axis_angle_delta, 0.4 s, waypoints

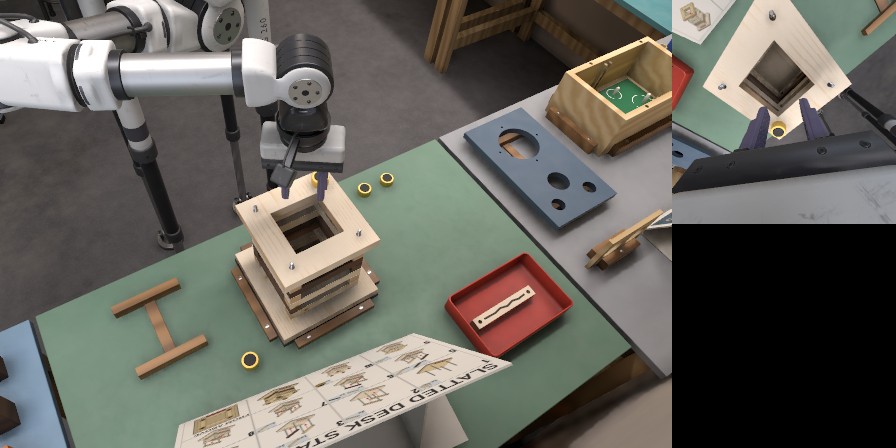R 581 -6 244, 0 1 -100, -55 -83 0, 42. Base. Camera 980 -242 841, -45 34 -83, 53 84 6

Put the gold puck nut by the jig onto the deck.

position: 8.0 -11.9 -2.7; rotation: 0.00 0.01 -1.00 26.2
base: 0.0 0.0 0.0
